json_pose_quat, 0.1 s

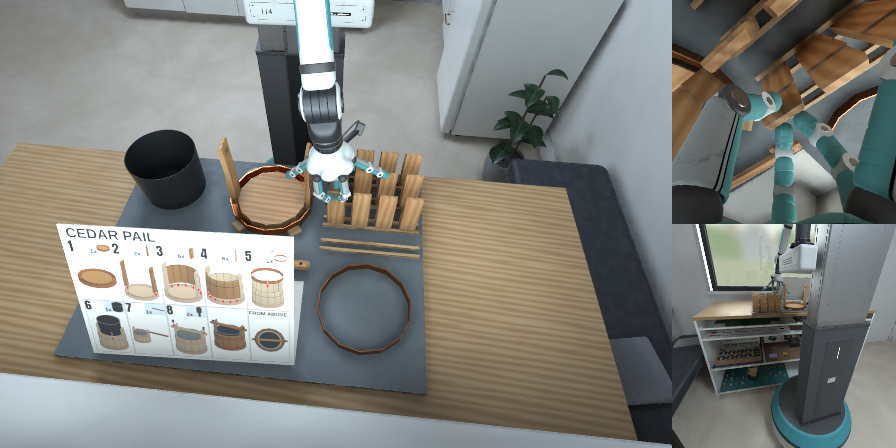R 582 140 976, 0 12 -99, 100 -6 0, 19, tips 0 -17 147, 113 -37 129, 10 14 147, -10 14 147, -113 -37 129. Base. Camera 1164 150 1704, -56 -1 -83, -3 100 2
{"arm": {"position": [0.582, 0.140, 0.976], "rotation": [0.042, -0.725, -0.686, -0.041], "gripper": 0.019, "thumb": [0.000, -0.017, 0.147], "index": [0.113, -0.037, 0.129], "middle": [0.010, 0.014, 0.147], "ring": [-0.010, 0.014, 0.147], "little": [-0.113, -0.037, 0.129]}, "base": [0.000, 0.000, 0.000]}

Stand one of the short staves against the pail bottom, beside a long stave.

{"arm": {"position": [0.583, 0.141, 0.966], "rotation": [0.042, -0.726, -0.685, -0.042], "gripper": 0.009, "thumb": [0.000, -0.012, 0.147], "index": [0.114, -0.037, 0.128], "middle": [0.006, 0.009, 0.147], "ring": [-0.007, 0.010, 0.147], "little": [-0.113, -0.036, 0.129]}}
